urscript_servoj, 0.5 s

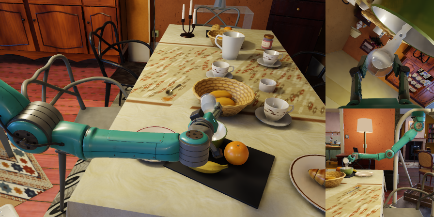R joints 51 39 52 82 -76 56, 952 -454 149, 90 41 -13, -40 68 -61, 53. Camera 347 -816 595, 61 58 -54, 70 -72 2
servoj([0.8950, 0.6856, 0.9142, 1.4293, -1.3305, 0.9697])
rq_move(114)

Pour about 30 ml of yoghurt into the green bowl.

servoj([0.8976, 0.6904, 0.8881, 1.4681, -1.3326, 0.9551])
rq_move(140)
